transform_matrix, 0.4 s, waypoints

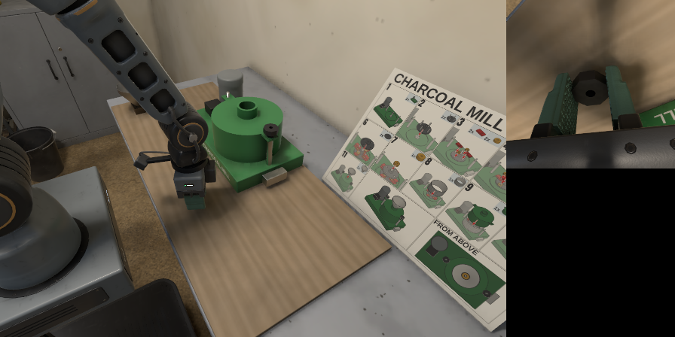R 351 9 48, 0 0 -100, 43 90 0, 31. Base. Camera 243 -420 521, 37 64 -67, 87 -50 1
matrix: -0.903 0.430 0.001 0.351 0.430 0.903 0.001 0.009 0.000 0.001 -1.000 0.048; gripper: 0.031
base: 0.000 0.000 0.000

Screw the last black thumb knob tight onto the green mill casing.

matrix: -0.996 -0.090 0.004 0.389 -0.090 0.996 0.001 0.056 -0.004 0.000 -1.000 0.118; gripper: 0.000
